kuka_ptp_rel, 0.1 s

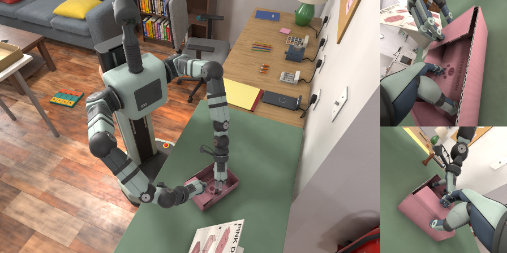R joints 111 24 23 71 -32 -44 -74, 572 -106 66, 3 28 -96, 11 95 28, 44, tips 13 11 105, 20 68 105, 5 67 105, -8 34 55. L joints 119 -2 19 86 -5 -2 -33, 582 13 11, 3 -2 -100, -75 66 -3, 81, tips 13 11 102, 20 -89 104, 5 -90 105, -8 -34 55. Torso joints 625. Base. Camera 910 -441 1043, -49 43 -76, 67 74 0

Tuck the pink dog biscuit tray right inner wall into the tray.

R: PTP_REL {A1 0.84, A2 -2.06, A3 -1.76, A4 0.05, A5 1.92, A6 0.26, A7 0.08}
R: GRIP(29.8)
R: SET_thumb({thumb_x 0.0, thumb_y 4.2, thumb_z 0.0})
R: SET_index({index_x 0.0, index_y -4.2, index_z 0.0})
R: SET_middle({middle_x 0.0, middle_y -3.2, middle_z 0.0})
L: GRIP(73.0)
L: SET_middle({middle_x 0.9, middle_y -0.7, middle_z 0.6})
